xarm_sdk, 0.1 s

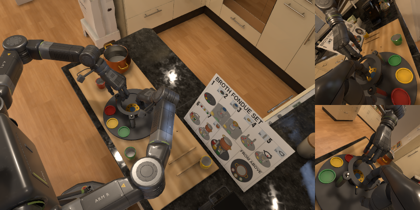R 521 78 137, 0 4 -100, -14 99 4, 28, tips 15 25 125, 23 68 125, 7 69 126, -10 40 66, -22 39 60. L 455 209 127, 3 -4 -100, -49 87 -5, 46, tips 15 -16 124, 24 -78 126, 7 -77 125, -10 -40 66, -22 -39 59. Base. Camera 244 -437 1074, 30 45 -84, 84 -55 0
right.set_servo_cartesian([520.6, 78.0, 137.2, 177.7, 0.2, -171.8])
right.set_gripper_position(249)
right.move_thumb(14.5, 25.3, 124.6)
right.move_index(23.4, 68.1, 125.3)
right.move_middle(6.7, 68.8, 125.7)
right.move_ring(-10.0, 40.4, 65.8)
right.move_little(-21.8, 38.9, 60.1)
left.set_servo_cartesian([454.6, 209.2, 127.5, -176.9, 0.6, -150.9])
left.set_gripper_position(409)
left.move_thumb(14.8, -16.2, 124.3)
left.move_index(23.7, -77.6, 125.8)
left.move_middle(6.6, -77.2, 125.4)
left.move_ring(-9.8, -40.1, 65.8)
left.move_little(-21.6, -38.6, 59.3)
base.move(0.0, 0.0, 0.0)

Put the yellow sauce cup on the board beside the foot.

right.set_servo_cartesian([535.7, 27.6, 150.8, 177.6, -3.0, -186.7])
right.set_gripper_position(250)
right.move_thumb(14.7, 25.2, 124.6)
right.move_ring(-10.0, 40.3, 65.3)
right.move_little(-21.5, 38.8, 60.1)
left.set_servo_cartesian([453.9, 208.9, 147.4, -177.0, 0.6, -150.9])
left.set_gripper_position(406)
left.move_thumb(14.6, -16.0, 124.3)
left.move_index(23.6, -77.6, 125.8)
left.move_ring(-9.8, -40.1, 66.0)
left.move_little(-21.4, -38.6, 59.3)
